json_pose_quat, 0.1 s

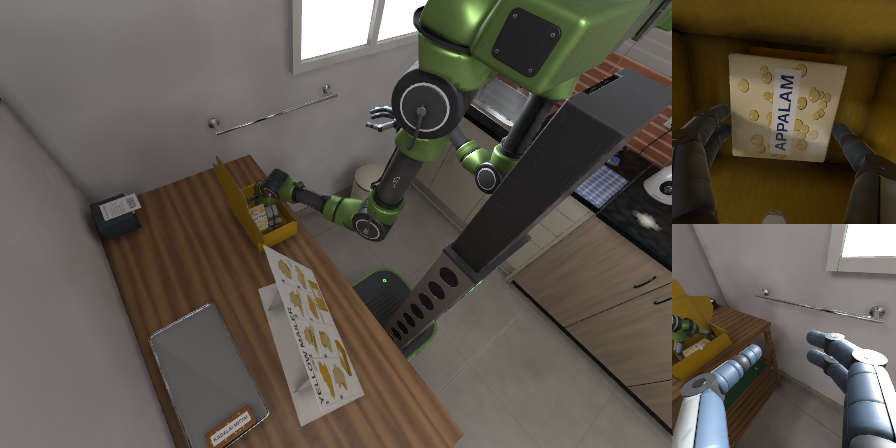R 492 -94 1126, 77 56 -31, 59 -81 0, 50, tips 0 -34 145, 12 33 147, -12 33 146. L 483 386 873, 0 11 -99, 100 0 0, 111, tips 0 63 145, 12 -65 146, -12 -65 146. Base. Camera -188 662 1834, 42 -41 -81, -58 -81 11
{"right": {"position": [0.492, -0.094, 1.126], "rotation": [0.182, -0.769, -0.250, -0.560], "gripper": 0.050, "thumb": [0.000, -0.034, 0.145], "index": [0.012, 0.033, 0.147], "middle": [-0.012, 0.033, 0.146]}, "left": {"position": [0.483, 0.386, 0.873], "rotation": [0.039, -0.706, -0.706, -0.041], "gripper": 0.111, "thumb": [0.000, 0.063, 0.145], "index": [0.012, -0.065, 0.146], "middle": [-0.012, -0.065, 0.146]}, "base": [0.000, 0.000, 0.000]}

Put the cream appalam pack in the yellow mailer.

{"left": {"gripper": 0.121, "thumb": [0.000, 0.069, 0.145], "index": [0.012, -0.068, 0.146], "middle": [-0.012, -0.069, 0.146]}}
